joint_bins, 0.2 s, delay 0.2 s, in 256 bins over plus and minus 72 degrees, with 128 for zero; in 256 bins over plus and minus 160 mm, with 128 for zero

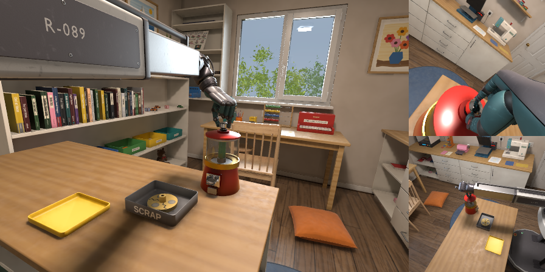R joints -2 92 295 -36 -101 104, 812 -83 246, 2 0 -100, -28 -96 -1, 8, tips 15 27 121, 15 68 123, 7 32 71, -8 29 64, -17 31 57. Torso joints 701. Base. Camera 83 -236 380, 93 28 -24, 30 -95 4

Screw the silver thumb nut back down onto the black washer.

127 128 107 123 141 108 25 127 125 128 128 132 128 128 128 128 128 128 129 128 128 128 128 128 128 128
